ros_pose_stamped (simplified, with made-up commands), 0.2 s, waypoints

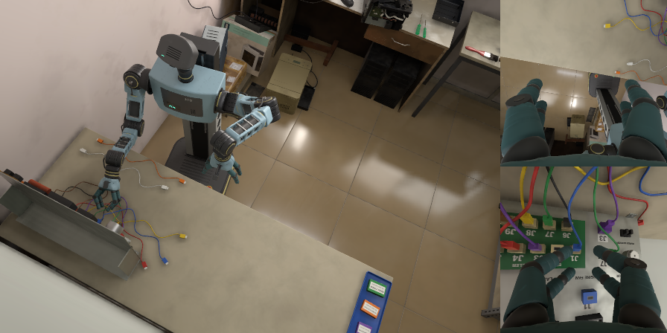R 634 -175 156, 83 5 -55, -6 100 0, 28, tips 18 -22 130, 19 21 131, -19 21 131, -19 -21 131. L 454 300 461, 0 0 -100, 0 -100 0, 112, tips 19 66 131, 19 -66 131, -19 -66 131, -19 66 131. Base. Camera 1056 475 1730, -46 -6 -89, -28 96 8
right_pose: {position: {x: 0.6340, y: -0.1746, z: 0.1562}, orientation: {x: -0.029, y: 0.880, z: 0.014, w: 0.474}}
right_gripper: {position: 0.0275}
right_thumb: {thumb_x: 0.0184, thumb_y: -0.0224, thumb_z: 0.1305}
right_index: {index_x: 0.0186, index_y: 0.0213, index_z: 0.1310}
right_middle: {middle_x: -0.0186, middle_y: 0.0207, middle_z: 0.1310}
right_ring: {ring_x: -0.0186, ring_y: -0.0208, ring_z: 0.1306}
left_pose: {position: {x: 0.4539, y: 0.3002, z: 0.4608}, orientation: {x: 1.000, y: 0.001, z: -0.001, w: 0.001}}
left_gripper: {position: 0.1117}
left_thumb: {thumb_x: 0.0186, thumb_y: 0.0661, thumb_z: 0.1310}
left_index: {index_x: 0.0186, index_y: -0.0661, index_z: 0.1311}
left_middle: {middle_x: -0.0186, middle_y: -0.0661, middle_z: 0.1311}
left_ring: {ring_x: -0.0186, ring_y: 0.0661, ring_z: 0.1310}
base: {forward: 0.0000, left: 0.0000, turn_left: 0.000}

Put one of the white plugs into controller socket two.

right_pose: {position: {x: 0.5789, y: -0.1594, z: 0.1665}, orientation: {x: -0.169, y: 0.869, z: 0.088, w: 0.456}}
right_gripper: {position: 0.0278}
right_thumb: {thumb_x: 0.0185, thumb_y: -0.0220, thumb_z: 0.1307}
right_index: {index_x: 0.0186, index_y: 0.0218, index_z: 0.1312}
right_middle: {middle_x: -0.0186, middle_y: 0.0226, middle_z: 0.1308}
right_ring: {ring_x: -0.0186, ring_y: -0.0215, ring_z: 0.1306}
left_pose: {position: {x: 0.4542, y: 0.2997, z: 0.4607}, orientation: {x: 1.000, y: 0.001, z: -0.001, w: 0.000}}
base: {forward: 0.0002, left: -0.0001, turn_left: 0.000}
